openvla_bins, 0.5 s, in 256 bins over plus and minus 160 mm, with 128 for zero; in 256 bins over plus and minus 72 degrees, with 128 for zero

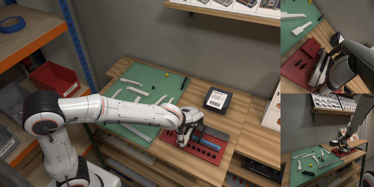R 231 181 1011, 31 73 61, 52 -66 54, 95, tips 22 -14 176, 22 141 177, 9 64 88, -15 61 79, -31 60 72. Base. Camera 1801, -9 -69 -71

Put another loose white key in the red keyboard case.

128 130 130 128 128 128 149 127 126 127 128 129 128 128 128 128 128 128 128 128 128 128 128 128 128
